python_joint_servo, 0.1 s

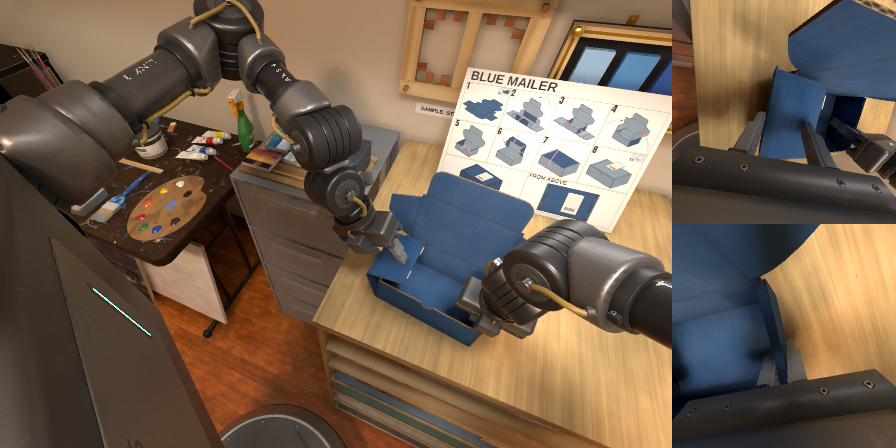R joints 97 14 -121 96 -51 -9 -27, 565 -95 6, 24 12 -96, 32 -95 -4, 9. L joints 98 26 -113 122 -52 -27 21, 501 93 68, 37 -31 -88, 29 -86 42, 51. Torso joints 764. Base. Camera 205 -134 584, 39 52 -76, 77 -63 -3
right.servo_j([1.691, 0.236, -2.120, 1.679, -0.890, -0.159, -0.470])
right.gripper.move(0.009)
left.servo_j([1.708, 0.449, -1.965, 2.129, -0.906, -0.469, 0.366])
left.gripper.move(0.051)
torso.move(0.764)
base.move(0.000, 0.000, 0.000)

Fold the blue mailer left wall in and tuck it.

right.servo_j([1.686, 0.216, -2.126, 1.666, -0.900, -0.163, -0.463])
right.gripper.move(0.005)
left.servo_j([1.739, 0.320, -1.991, 2.044, -0.992, -0.392, 0.442])
left.gripper.move(0.050)
torso.move(0.765)
base.move(0.000, 0.000, -0.001)
